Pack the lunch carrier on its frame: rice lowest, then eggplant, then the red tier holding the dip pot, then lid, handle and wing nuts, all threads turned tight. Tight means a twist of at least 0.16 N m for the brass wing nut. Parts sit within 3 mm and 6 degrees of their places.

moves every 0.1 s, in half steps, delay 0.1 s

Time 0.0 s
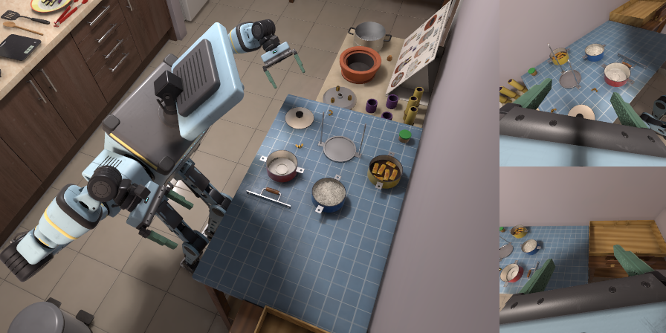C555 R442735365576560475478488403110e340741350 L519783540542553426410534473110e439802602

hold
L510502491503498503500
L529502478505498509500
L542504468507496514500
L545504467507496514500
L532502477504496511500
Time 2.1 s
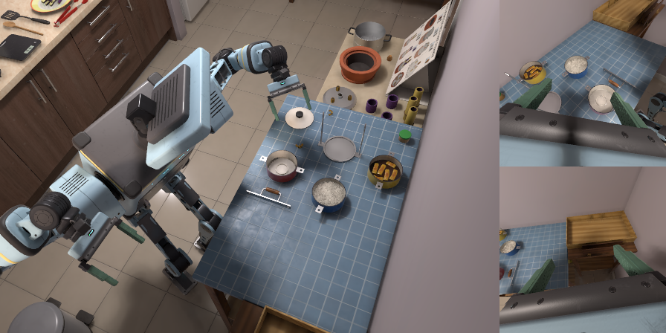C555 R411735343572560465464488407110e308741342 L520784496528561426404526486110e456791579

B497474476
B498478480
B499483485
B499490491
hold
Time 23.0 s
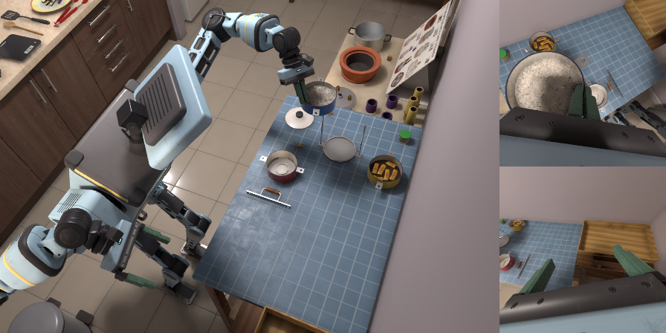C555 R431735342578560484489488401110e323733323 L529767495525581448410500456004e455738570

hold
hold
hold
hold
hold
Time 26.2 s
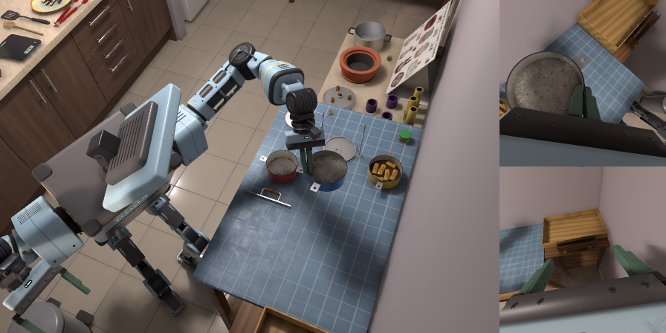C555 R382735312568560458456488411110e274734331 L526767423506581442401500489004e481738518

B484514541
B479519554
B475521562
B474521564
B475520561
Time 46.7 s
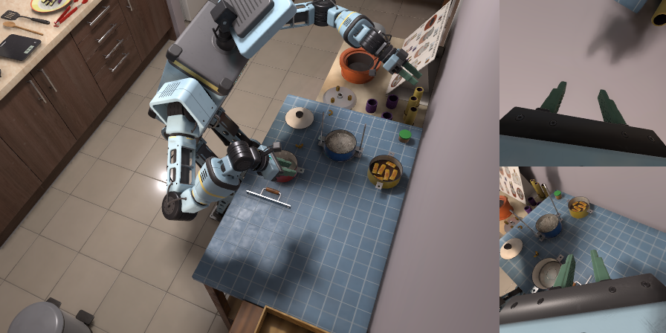C555 R515787440571567520534492406030e422803418 L635780527572538442547534581060e558771626

R574532537501486503500 L481404509511520424500
R575530537501484503500 L464412506513522425500
R575528537501484503500 L453422503517522427500
R575530539501484503500 L441432500519522426500
R573530538501484503500 L430444500522522429500
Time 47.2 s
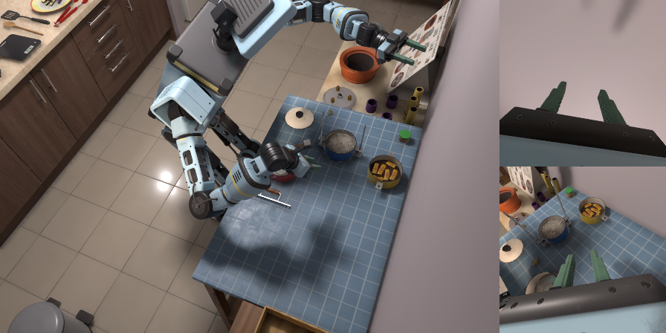C555 R538798451564570532549495413030e444808422 L629752529568488427569475568060e555774635

R575528539501484503500 L421460500524522430500
R575528539501486503500 L418474499527522429500
R573528538501486503500 L416492498530520430500
R573528538499484502500 L413504499532520433500
R573530538499484502500 L416518502535520435500
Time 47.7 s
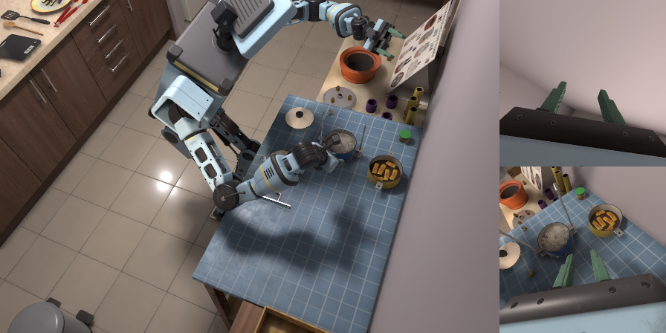C555 R557805461557571542561497421030e463809431 L609742530539472412547425546060e552779643

R573530538501488503500 L419534506538520434500
R574532535501492503500 L423548510540520434500
R575534533500494500500 L431560513543520438500
R572538529500496500500 L441570520544518439500
R566542524 L450578528548516440500
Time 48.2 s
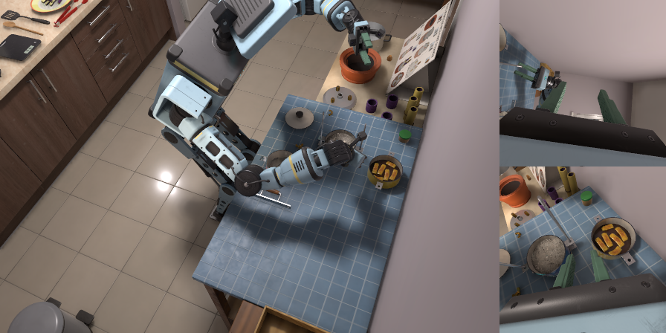C555 R579815472549572549571499430030e481804443 L585753532506494400488401505060e547775653

R555546520 L463584539549516443500
R541546516 L473586547551514444500
R525536509 L485588555555512445500
R510522502 L496584564556510446500
R503510499 L506580575557510449500
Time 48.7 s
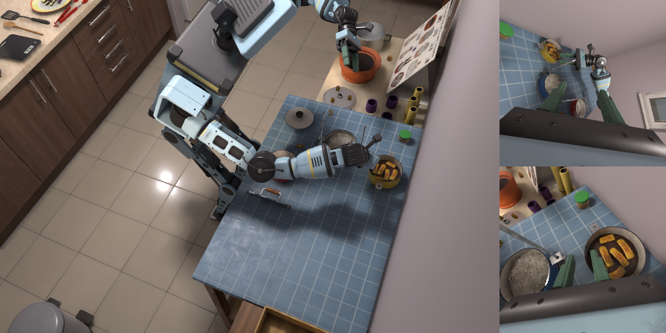C555 R592826477548572550572500430030e490801454 L576774541502535406440425471060e541769661

L518574584559508450500
L525562587557504455500
R500500500 L525548583552500462500
L518532563539500471500
L512516538522500484500
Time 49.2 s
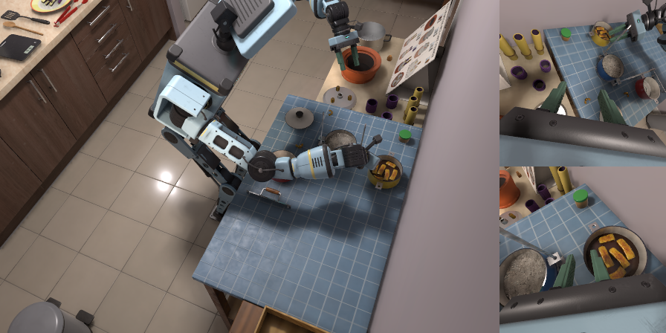C555 R593827477549572549571500430030e490802454 L580794563523573436415483451060e535767668

L506506516511500494500
hold
L500500500500500500500
hold
hold
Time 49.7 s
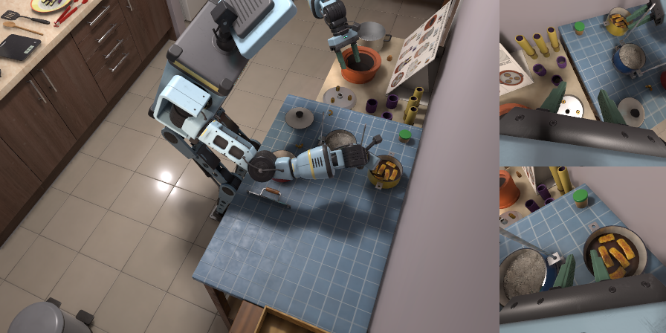C555 R593827477549572549571500430030e490802454 L583797571532579448414501449060e534767669

R502504501
R504510502
R505518504
R506524507
R506526507
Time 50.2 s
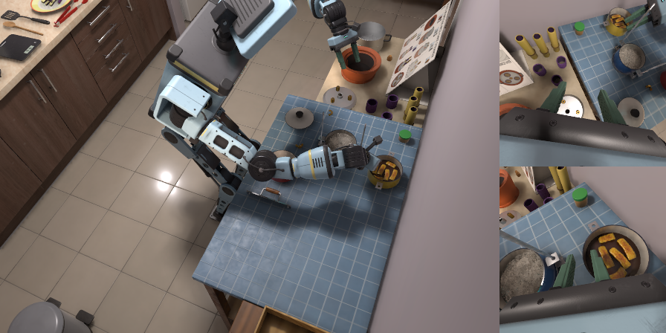C555 R594829477549572549571500430030e491802455 L582797571532579448414501449060e534767669

R507524505500502500500
R505516504
R503510503
hold
hold
